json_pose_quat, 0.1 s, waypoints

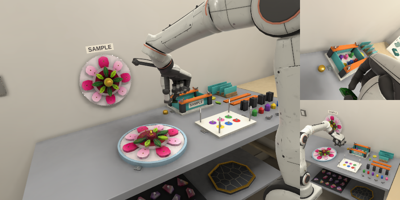R 624 -40 120, 2 -1 -100, 53 -85 2, 7, tips 25 46 155, 25 84 157, 9 64 89, -14 61 79, -31 60 72. Base. Camera -64 338 426, 88 -34 -34, -39 -91 -11
{"arm": {"position": [0.624, -0.040, 0.120], "rotation": [0.007, 0.962, 0.273, 0.007], "gripper": 0.007, "thumb": [0.025, 0.046, 0.155], "index": [0.025, 0.084, 0.157], "middle": [0.009, 0.064, 0.089], "ring": [-0.014, 0.061, 0.079], "little": [-0.031, 0.060, 0.072]}, "base": [0.000, 0.000, 0.000]}

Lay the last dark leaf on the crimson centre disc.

{"arm": {"position": [0.608, 0.039, 0.098], "rotation": [-0.001, 0.990, 0.140, 0.001], "gripper": 0.001, "thumb": [0.026, 0.053, 0.152], "index": [0.026, 0.078, 0.154], "ring": [-0.014, 0.062, 0.079], "little": [-0.030, 0.059, 0.073]}}
